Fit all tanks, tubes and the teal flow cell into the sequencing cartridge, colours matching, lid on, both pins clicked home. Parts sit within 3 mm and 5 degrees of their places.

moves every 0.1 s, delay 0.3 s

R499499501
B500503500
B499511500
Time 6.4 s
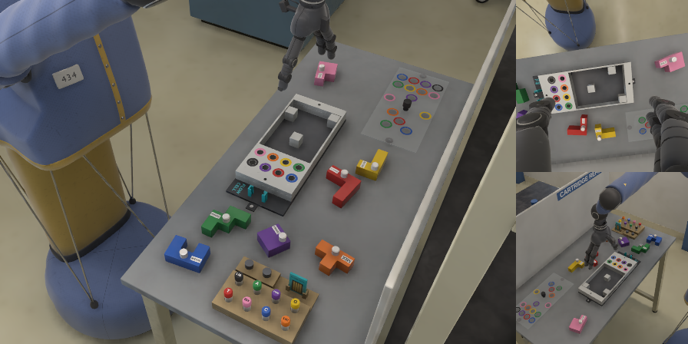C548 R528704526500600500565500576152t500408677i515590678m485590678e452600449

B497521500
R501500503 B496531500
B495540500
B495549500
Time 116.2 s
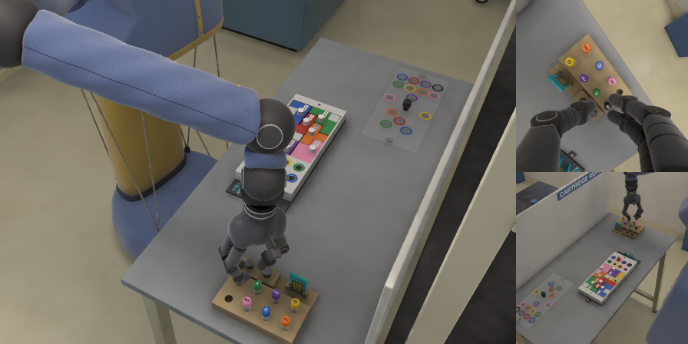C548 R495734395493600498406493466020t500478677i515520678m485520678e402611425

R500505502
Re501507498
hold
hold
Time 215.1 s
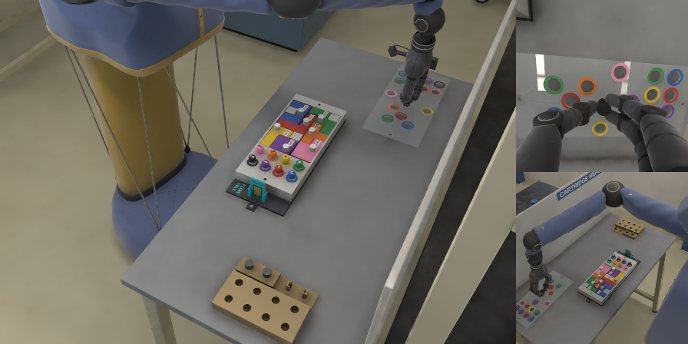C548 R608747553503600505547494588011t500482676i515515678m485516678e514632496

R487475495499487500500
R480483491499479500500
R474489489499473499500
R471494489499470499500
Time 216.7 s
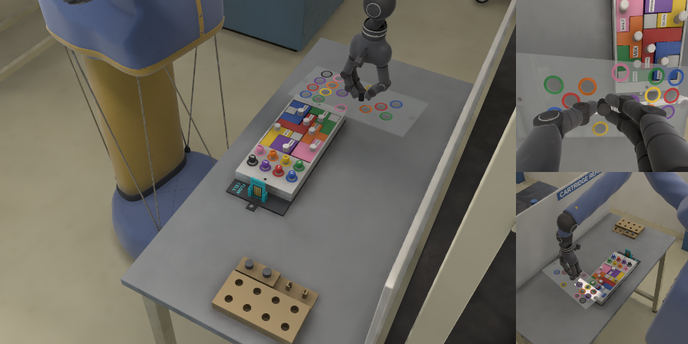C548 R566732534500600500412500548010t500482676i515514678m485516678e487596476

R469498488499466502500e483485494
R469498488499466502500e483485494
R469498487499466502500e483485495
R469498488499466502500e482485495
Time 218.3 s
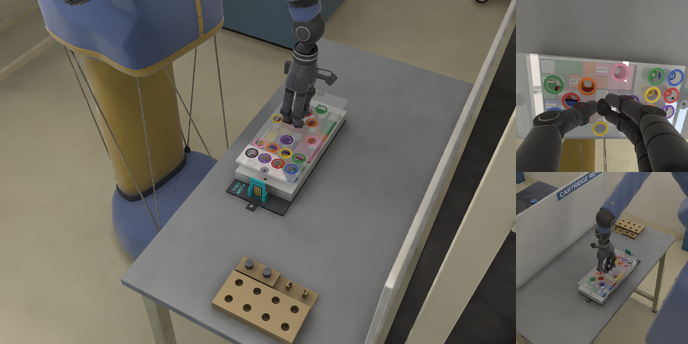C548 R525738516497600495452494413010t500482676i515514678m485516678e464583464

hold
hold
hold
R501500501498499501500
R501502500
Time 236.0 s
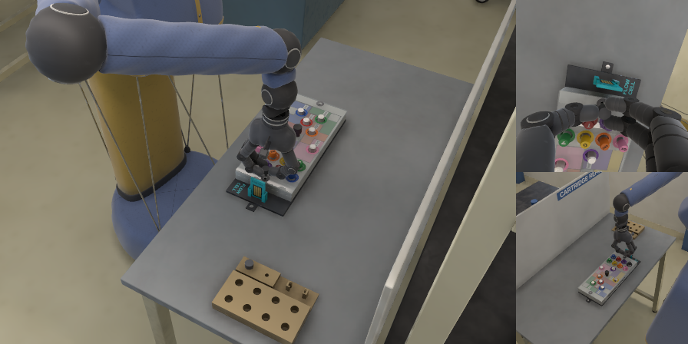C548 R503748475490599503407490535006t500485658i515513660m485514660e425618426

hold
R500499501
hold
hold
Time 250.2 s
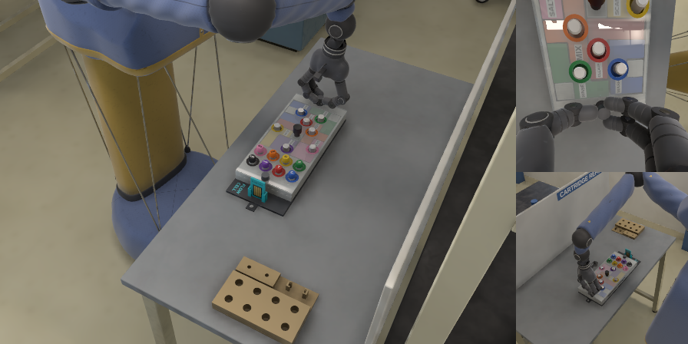C548 R543751548491599506419489558005t500484658i515511660m485512659e490625463

R500511502i500487493m500487493e502507500
R499512502m500487494e502509499
Re502510499
R499511501
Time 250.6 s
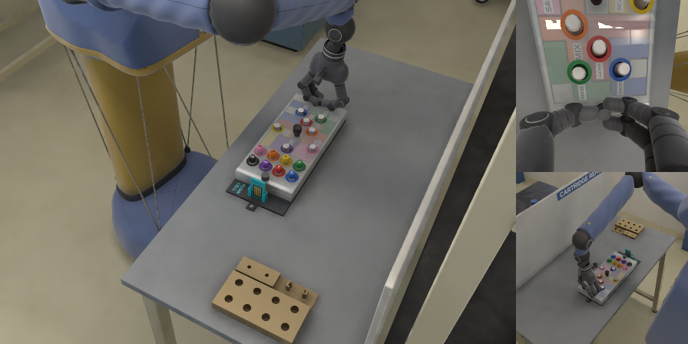C548 R543754548491599506419489558003t500485656i515511658m485512658e490627464

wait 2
R499508502t500507497i500493497m500493497
R499506502t500499500i500499500m500499500
R499504501t500498500i500501500m500501500
R499501501501500501500t500497500i500502500m500502500
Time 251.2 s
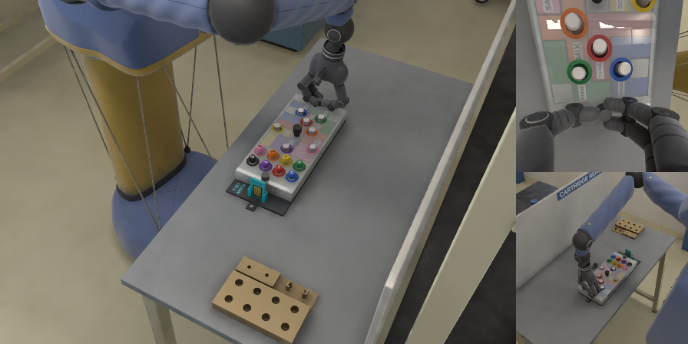C548 R543754548492600506419490558003t500486655i515511658m485512658e490627464

R499499501t500496501i500503501m500503501
R499496502t500494502i500508501m500506501
R498490502t500492504i500509502m500507502
R497485503t500494504i500509502m500507502
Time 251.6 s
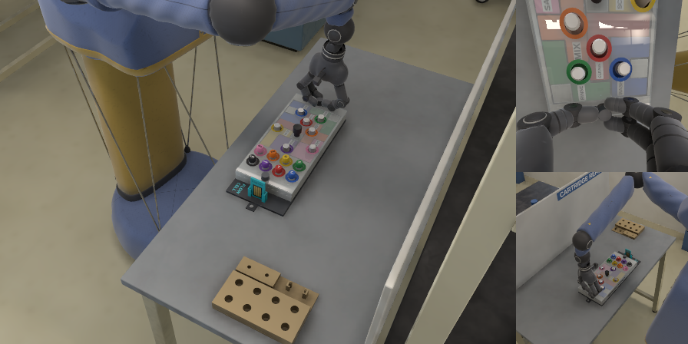C548 R543754548491599506419489558007t500484654i515513658m485514658e490627463

R494482505t500498503i500504501m500503501
R491483507i500501500e497487502
R490491508i500499500e498493501
R491500508
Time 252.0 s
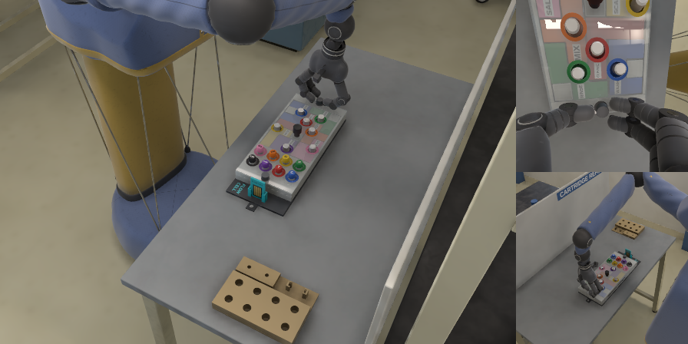C548 R542750548491599507419489558023t500476658i515522660m485521660e488624463

R494509505
R498512502
R500513501
R500514501
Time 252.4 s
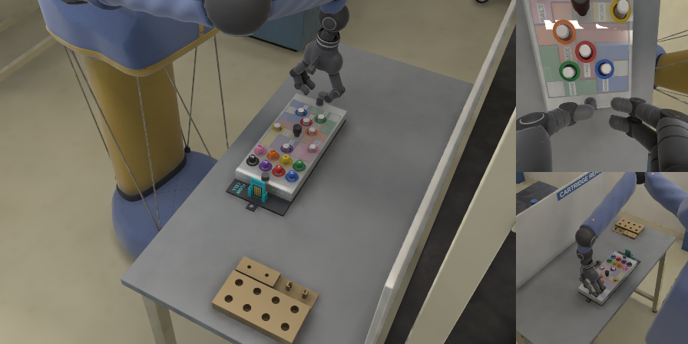C548 R538748551491599507419489558023t500477659i515522660m485522660e488623463

R499516501
R498518502t500496505
R497517503t500494507
Rt500493509
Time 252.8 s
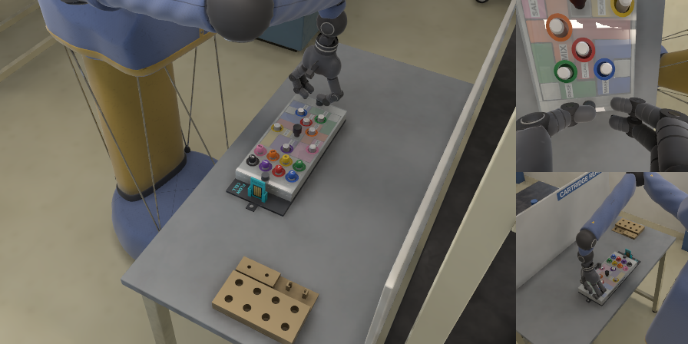C548 R539751550492599506419490558019t500480654i515522660m485522660e489625463

Rt500492511
Rt500491513
R496513503t500489514
R496505503t500488515
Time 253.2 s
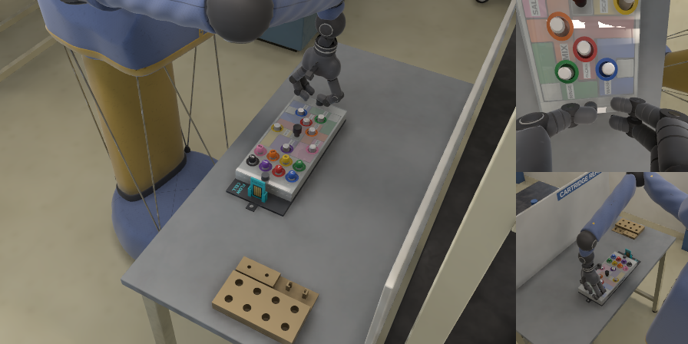C548 R539752550494600505419492558018t500482650i515522660m485522660e489625463

R496496503t500487515
R498487502t500486514
R499478501t500487511e495486500
R500472501
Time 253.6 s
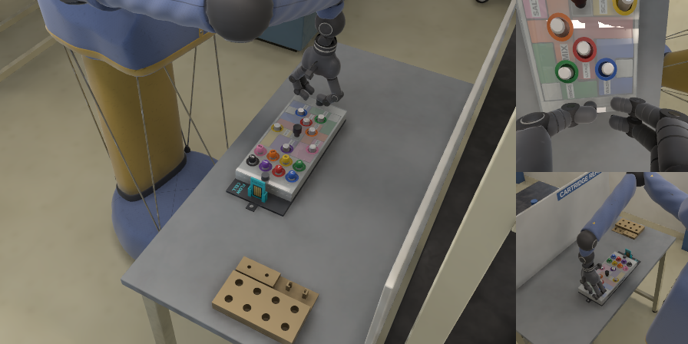C548 R539750551493600505419491558019t500480656i515522660m485522660e489624463

R499471502t500505495
R499478502t500509491
R500485502t500509491
R500493501t500505495
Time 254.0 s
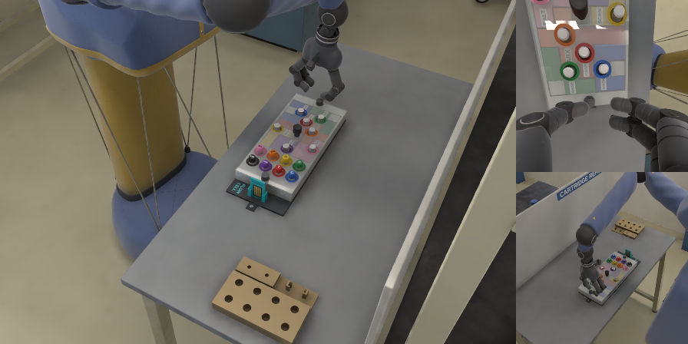C548 R538742551491599506419489558032t500467669i515522660m485522660e487619463

hold
hold
hold
hold
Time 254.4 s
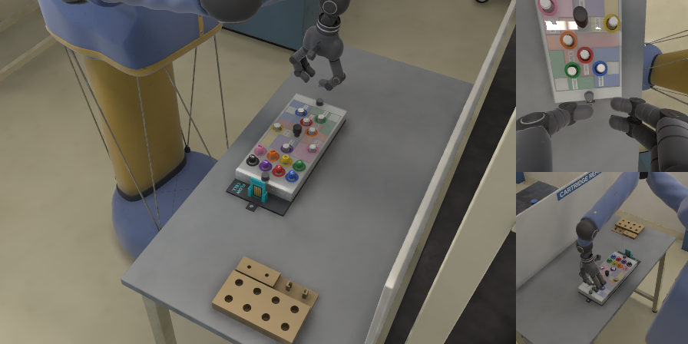C548 R538736551491599507419489558023t500477659i515522660m485522660e485615463

R500489502t500495500i500505500m500505500
R500478502t500487500i500513501m500513501
R500467501t500484506i500521513m500521513e490472504
R500463501t500478517i500524518m500524518e487457511
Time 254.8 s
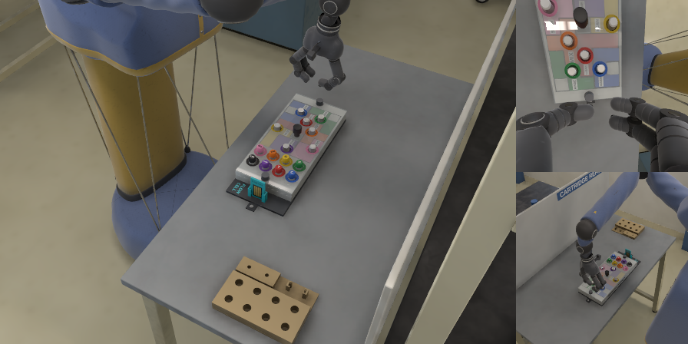C548 R538734551491599507419489558024t500476659i515522660m485522660e485614463

R500464502t500483516e487460511
R500469502i500509507m500509507
R500478501
R501486500
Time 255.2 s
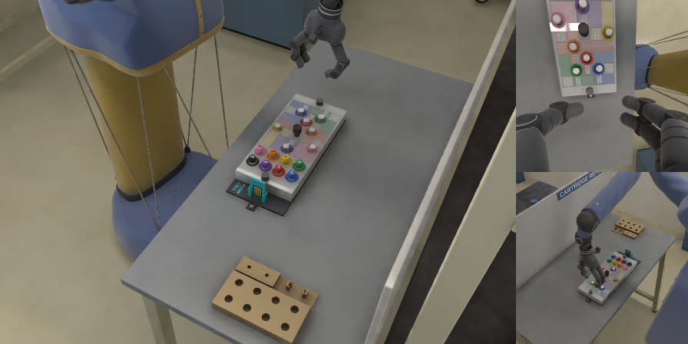C548 R538720551491599506419489558072t500453673i515548676m485548676e480599466

R500494501t500498500
hold
Rt500499500
hold
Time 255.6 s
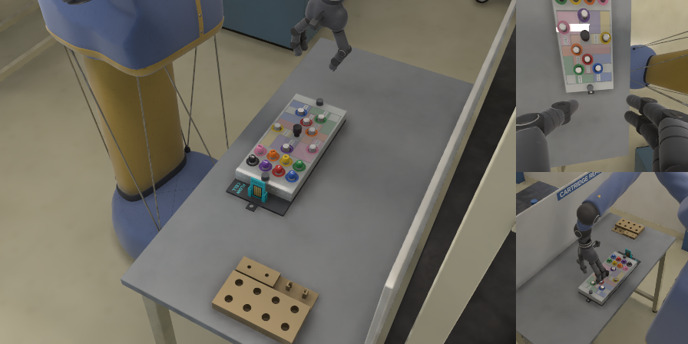C548 R538713550491599507419489558079t500449676i515551678m485551678e477595466

hold
hold
hold
hold
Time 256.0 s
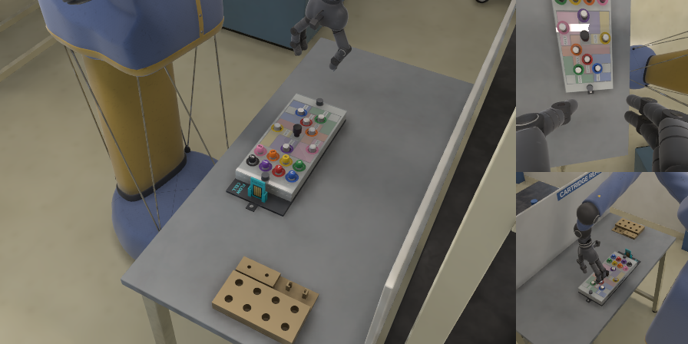C548 R538713551491599507419489558080t500448677i515551678m485551678e477595467

R500499502
hold
hold
hold
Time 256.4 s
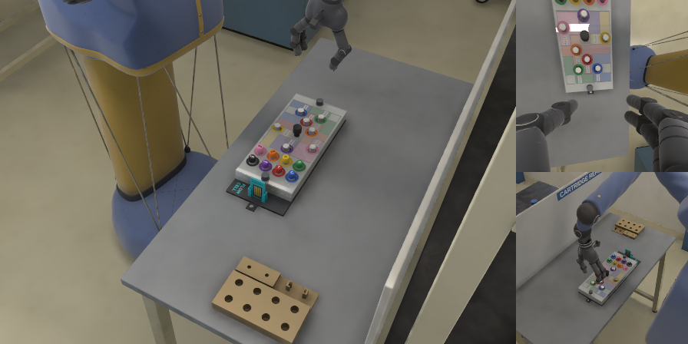C548 R538714551491599507419489558080t500448676i515551678m485551678e477595467

done
